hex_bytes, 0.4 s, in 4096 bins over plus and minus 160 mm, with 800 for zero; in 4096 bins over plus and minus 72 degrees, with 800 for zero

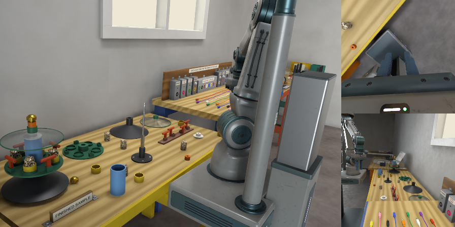R 326 328 1278, 1 100 1, 96 -1 27, 26. Base. Camera 570, 2 29 96, 100 -7 0

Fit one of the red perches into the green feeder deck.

A3F394A0C80C800A35C27800800800
